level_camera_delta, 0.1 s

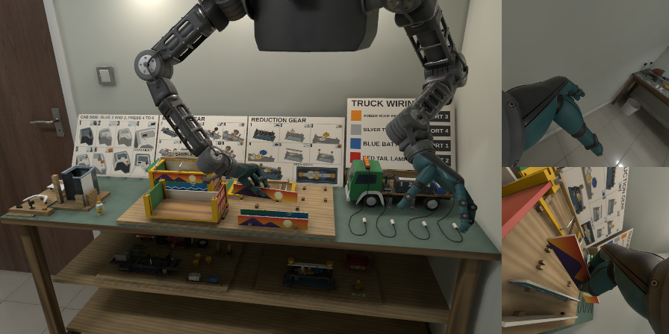R 27 532 1142, 65 71 -27, 47 -10 87, 0, tips 14 38 125, 23 50 126, 6 54 124, -10 41 57. L 354 362 650, -45 67 -59, -85 -12 51, 96, tips 15 12 123, 21 -106 124, 4 -106 125, -13 -107 122. Base. Camera 642, -1 36 93, 100 3 0

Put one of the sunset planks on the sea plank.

R472488490501530498500t503514495i499497498m500496499r500500500 L500500500500500500500 B500500500
